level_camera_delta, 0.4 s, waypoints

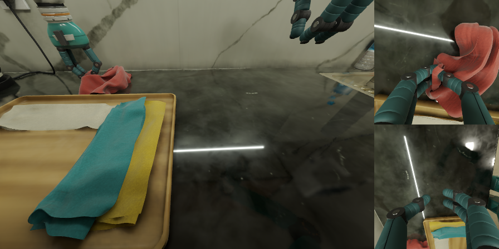R 189 19 245, 0 100 2, -2 2 -100, 24, tips 0 -21 146, 12 20 146, -12 20 146. L -334 165 432, -1 100 5, 98 0 18, 0, tips 0 9 145, 12 -3 147, -12 -2 146. Base. Head 0 42. Camera 1052, 0 67 74, 100 0 0

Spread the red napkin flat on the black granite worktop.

R500501500500500500501t500499500i500500500m500500500 L500494500500500499500t500480489i500518490m500515492 B500500500
